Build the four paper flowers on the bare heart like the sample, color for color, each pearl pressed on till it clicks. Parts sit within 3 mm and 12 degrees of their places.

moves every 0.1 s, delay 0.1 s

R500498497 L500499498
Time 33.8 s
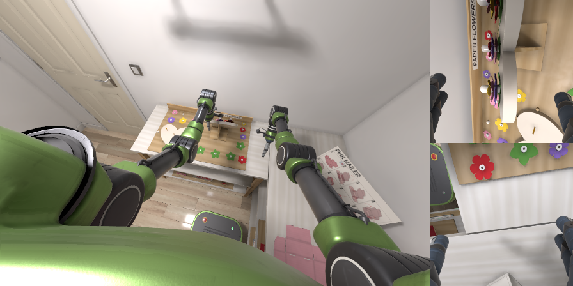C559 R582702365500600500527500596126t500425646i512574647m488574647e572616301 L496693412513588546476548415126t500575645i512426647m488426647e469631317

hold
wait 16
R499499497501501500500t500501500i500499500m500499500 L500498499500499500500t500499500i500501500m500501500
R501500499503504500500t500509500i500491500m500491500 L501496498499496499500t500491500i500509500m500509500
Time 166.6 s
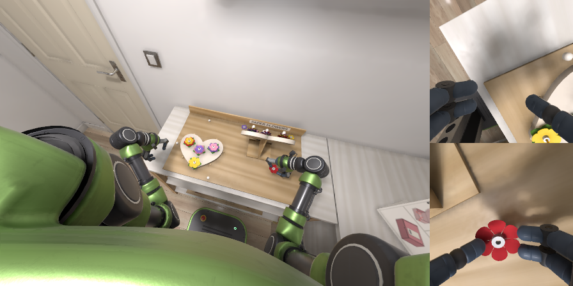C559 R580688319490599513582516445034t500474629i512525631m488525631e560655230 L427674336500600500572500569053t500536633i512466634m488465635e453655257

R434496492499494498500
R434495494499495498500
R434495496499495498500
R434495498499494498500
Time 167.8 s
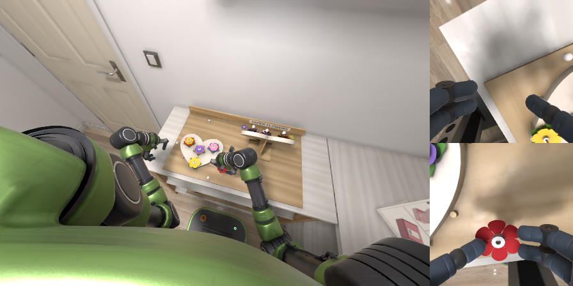C559 R507683318497600505594504465034t500474629i512525631m488525631e556655234 L427674336500600500572500569053t500536633i512466634m488465635e453655256

R435495506498493499500
R434495507498493499500
R436496507498493499500
R444498506498493499500
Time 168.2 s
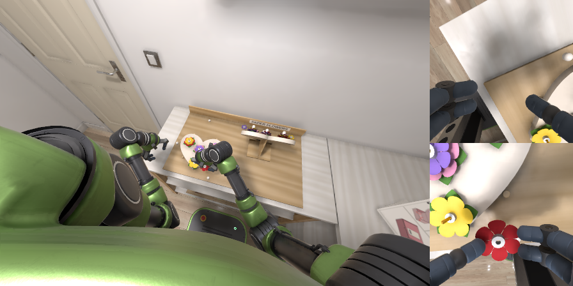C559 R487682320499600502596502472034t500474629i512525631m488525631e549654243 L427674336500600500572500569053t500536633i512466634m488465635e453655256

R455501504498495499500
R473501502499497500500
hold
hold
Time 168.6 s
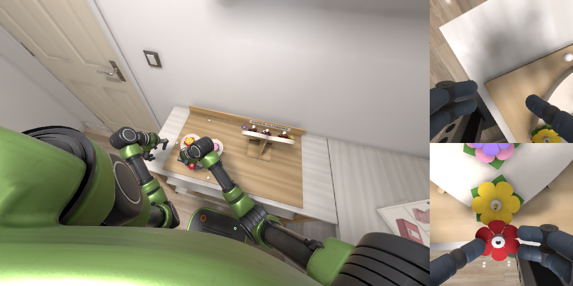C559 R472682322501600500597499478034t500474629i512525631m488525631e540650252 L427674336500600500572500569053t500536633i512466634m488465635e454655256

hold
hold
hold
hold
hold
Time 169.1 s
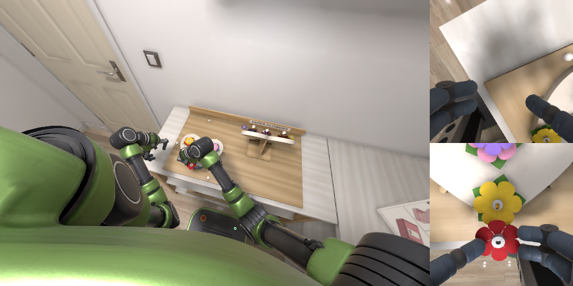C559 R472682322500600500598500478034t500474629i512525631m488525631e540650252 L427674336500600500572500569053t500536633i512466634m488465635e453655256

R502500499
hold
hold
hold
R504502514
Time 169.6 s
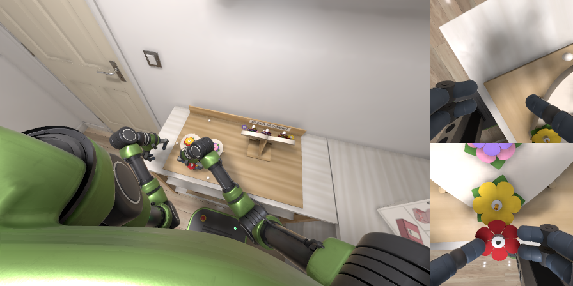C559 R472682322500600500598500478034t500474629i512525631m488525631e540650252 L427674336500600500572500569053t500536633i512466634m488465635e453655256

R508504528
R508506527
R504506514
R502507503
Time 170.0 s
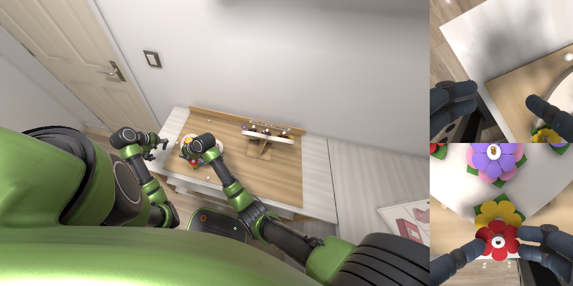C559 R474684330500600500598500478034t500474629i512525631m488525631e539648257 L427674336500600500572500569053t500536633i512466634m488465635e453655256

R500506499
R501508498
R500509498
R501511499
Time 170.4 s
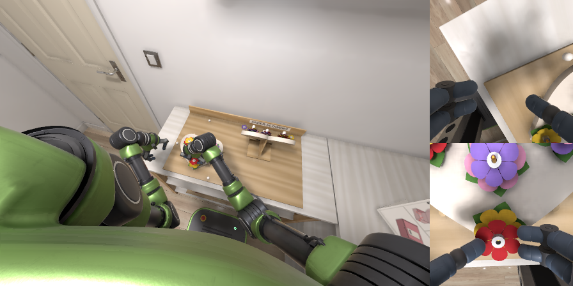C559 R474686330500600500597500478034t500474629i512525631m488525631e539648257 L427674336500600500572500569053t500536633i512466634m488465635e453655256

R500511499
R501508499
hold
hold
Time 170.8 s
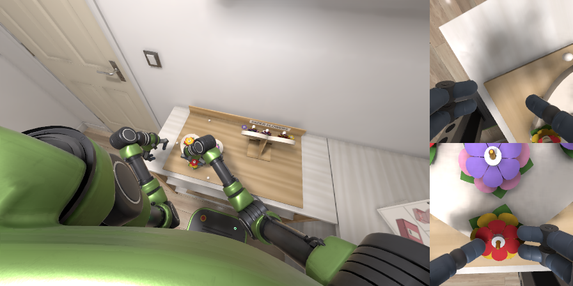C559 R474690330500600500598500478034t500474629i512525631m488525631e539649256 L427674336500600500572500569053t500536633i512466634m488465635e453655256

hold
R500498499t500501500m500498499
R499497499i500499500m500499500
R499495499t500499500i500501500m500501500
R499492499t500498500i500503500m500503500
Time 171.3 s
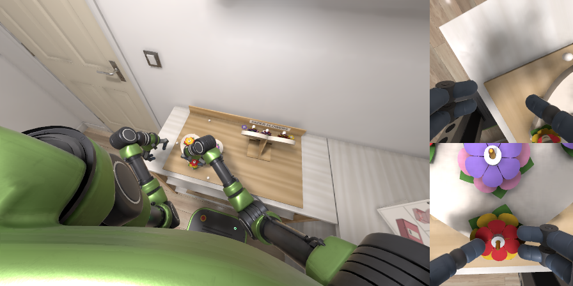C559 R474690330500600500597500478034t500474630i512525631m488525631e539649256 L427674336500600500572500569053t500536633i512466634m488465635e453655256

R500482499t500496500i500504500m500504500
R502474501t500495500i500505500m500505500
R511474513500499499500t500488509i500512509m500512509
R521480527500499498500
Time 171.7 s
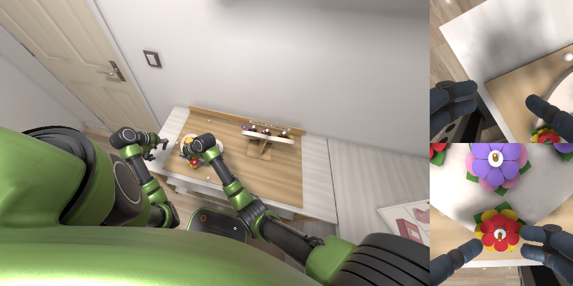C559 R474685330500600500597500478041t500470630i512529631m488529631e539648257 L427674336500600500572500569053t500536633i512466634m488465635e453655256

R531487540500499497500
R537491546501499497500
R541493548501499497500
R542494548501499497500
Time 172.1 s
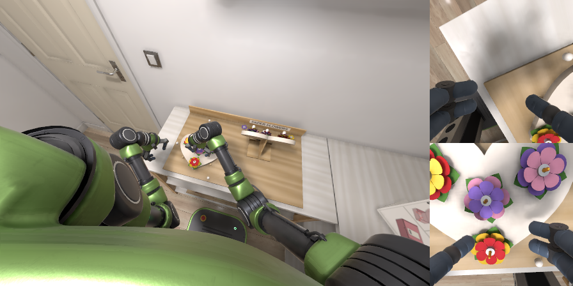C559 R483680342503600500598498479062t500460638i512539640m488539640e539645265 L427674336500600500572500569053t500536633i512466634m488465635e453655256

R543494547501499497500
R545494546502499497500
R547494544502500497500
R549493542502500496500
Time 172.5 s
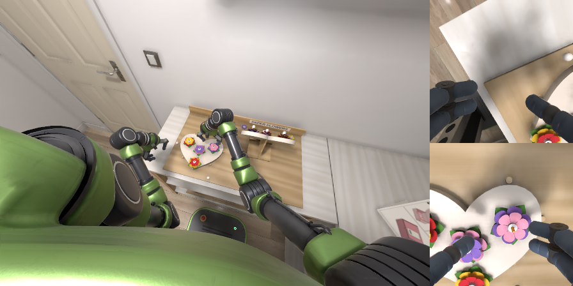C559 R498678360506600501598494480063t500460639i512539640m488539640e541640276 L427674336500600500572500569053t500536633i512466634m488465635e453655256

R551492539502500496500
R553492536502500496500
R556492531503501497500
R558491527503501497500
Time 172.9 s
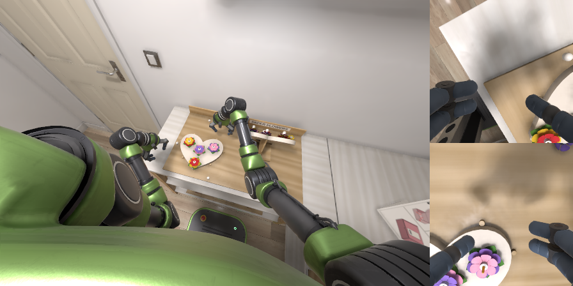C559 R516676374510599503598491480063t500460639i512539640m488539640e546633286 L427674336500600500572500569053t500536633i512466634m488465635e453655256

R560491521504501497500
R562491516504501496500
R563491511504502497500
R564491506504502497500
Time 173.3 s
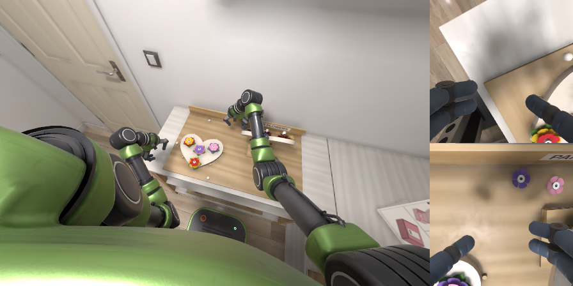C559 R536673383514599507597488479063t500460639i512539640m488539640e553630290 L427674336500600500572500569053t500536633i512466634m488465635e453655256

R565492501504502498500
R565494497504503498500
R565495494504503498500
R564497492504503498500
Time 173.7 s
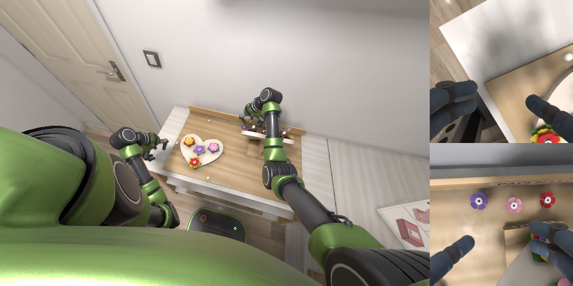C559 R562670385517598512596486475063t500460639i512539640m488539640e565632289 L427674336500600500572500569053t500536633i512466634m488465635e453655256

R564499490505503497500
R564500488505503497500
R564502487505503497500
R564505486505503497500
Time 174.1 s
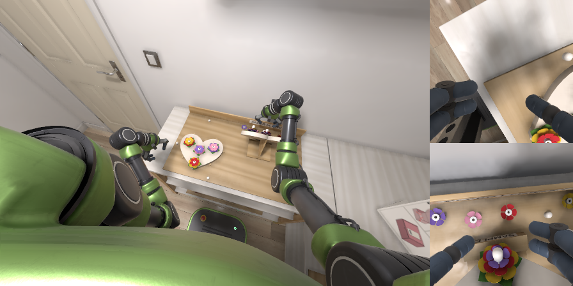C559 R582670382520597516595485471063t500460639i512539640m488539640e571634286 L426674336500600500572500569053t500536633i512466634m488465635e453655256

R563508486505503497500
R563510486506503496500
R562513486506503496500
R561517486506503496500
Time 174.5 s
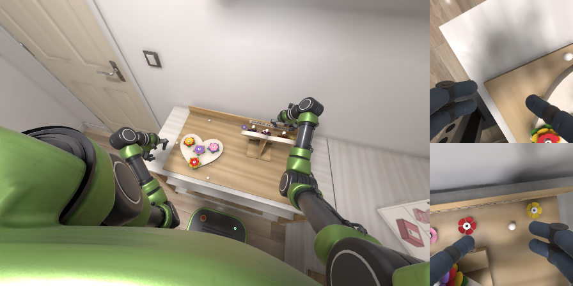C559 R605672378524595521593484467063t500460639i512539640m488539640e579636281 L426674336500600500572500569053t500536633i512466634m488465635e453655256

R559521487506503496500
R555526487506503495500
R543529490505502496500
R529529492504502497500
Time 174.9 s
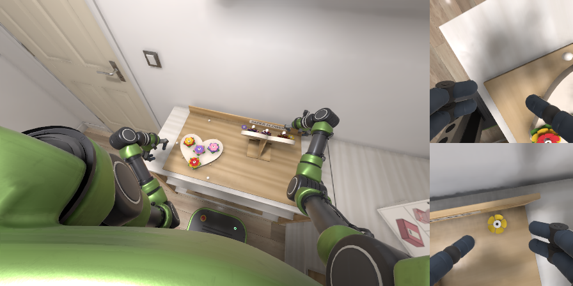C559 R628681374530591528591482462063t500460639i512539640m488539640e586637276 L426674336500600500572500569053t500536633i512466634m488465635e453655256

R515520496
hold
hold
hold
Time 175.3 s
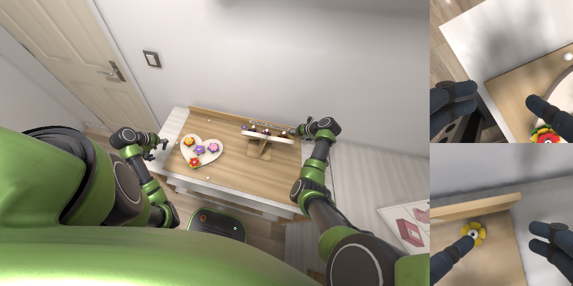C559 R634688372531590530590482460063t500460639i512539640m488539640e587637275 L426674336500600500572500569053t500536633i512466634m488465635e453655256

hold
hold
R499499499
R498499499
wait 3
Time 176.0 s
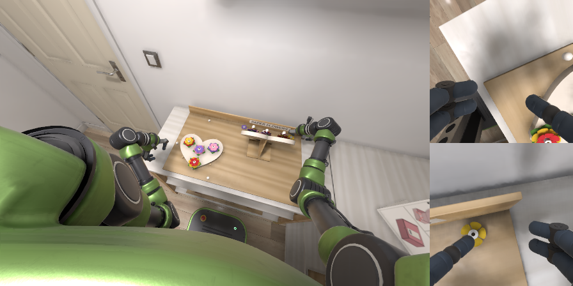C559 R633688372532590530590482460063t500460639i512539640m488539640e587637275 L426674336500600500572500569053t500536633i512466634m488465635e453655256

R503507502
R506513504
R506515503
R503511501
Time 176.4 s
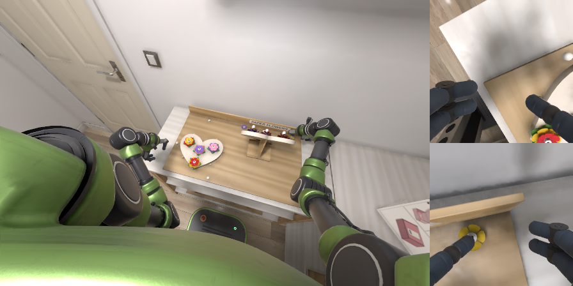C559 R635691373532590530590482460063t500460639i512539640m488539640e588637276 L426674336500600500572500569053t500536633i512466634m488465635e453655256

R501508500
R500506499
R499504497
R498502494
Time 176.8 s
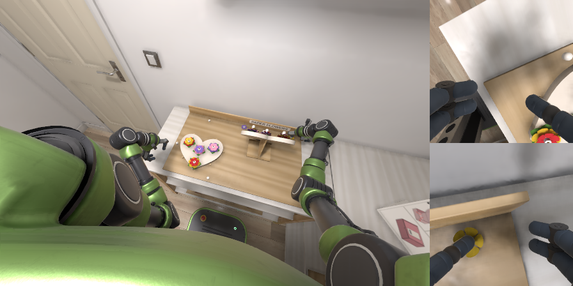C559 R635694374532590530590482460062t500460639i512539640m488539640e588636276 L426674336500600500572500569053t500536633i512466634m488465635e453655256

R496501488
R494500482
R492500476
R491500472
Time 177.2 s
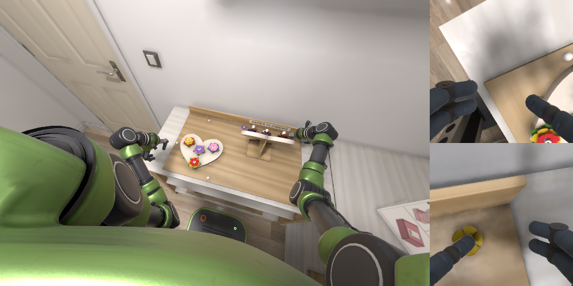C559 R634694370532590530590482460062t500460639i512539640m488539640e587638273 L426674336500600500572500569053t500536633i512466634m488465635e453655256

R490500471t500499501
R490500472
R493498481
R496495489
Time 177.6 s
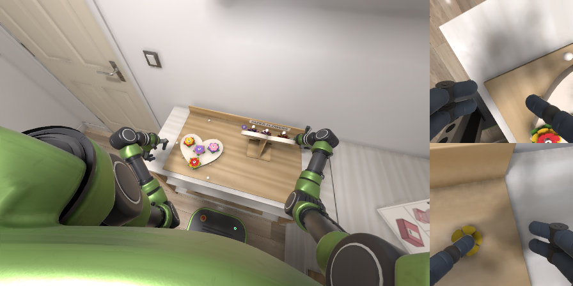C559 R631694360532590530590482460063t500460639i512539640m488539640e583644265 L426674336500600500572500569053t500536633i512466634m488465635e453655256

R499490497
R500486499499500500500
R498486501497500503500t500501499
R494491503494501507500
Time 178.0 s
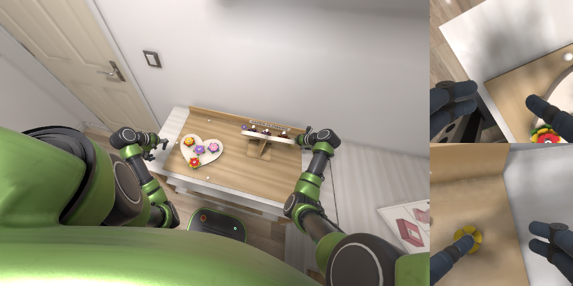C559 R630690359531591529590482460063t500460639i512539640m488539640e582645263 L426674336500600500572500569053t500536633i512466634m488465635e453655256

R490495505490501512500
R488498508487502515500
R486500509485502517500
R485501509485503517500
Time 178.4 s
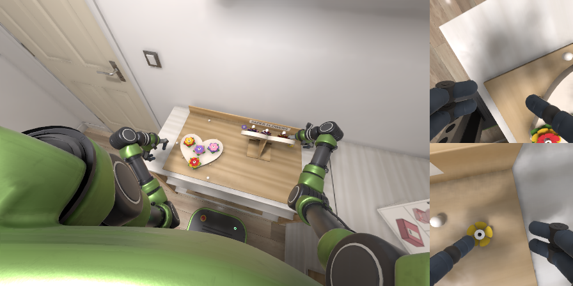C559 R627689361519597517591490460062t500460639i512539640m488539640e586641270 L426674336500600500572500569053t500536633i512466634m488465635e453655256

R485501507487502515500
R488500505489502512500
R492499503
R496499501497501503500
